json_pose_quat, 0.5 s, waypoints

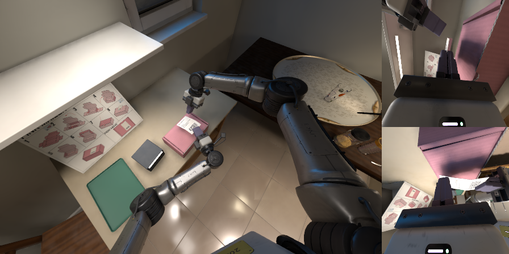R 600 -172 928, -20 35 -91, -88 -48 0, 0. L 487 -163 907, 100 9 0, 0 0 -100, 0. Base. Head -22 61. Camera 220 -24 1490, 44 -18 -88, -37 -93 0
{"right": {"position": [0.600, -0.172, 0.928], "rotation": [0.105, -0.842, 0.499, 0.179], "gripper": 0.000}, "left": {"position": [0.487, -0.163, 0.907], "rotation": [0.523, -0.522, 0.475, -0.478], "gripper": 0.000}, "base": [0.000, 0.000, 0.000], "head": [-0.383, 1.072]}

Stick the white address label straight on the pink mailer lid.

{"right": {"position": [0.570, -0.122, 0.904]}, "left": {"position": [0.487, -0.164, 0.881]}, "base": [0.000, 0.000, 0.001], "head": [-0.374, 1.072]}
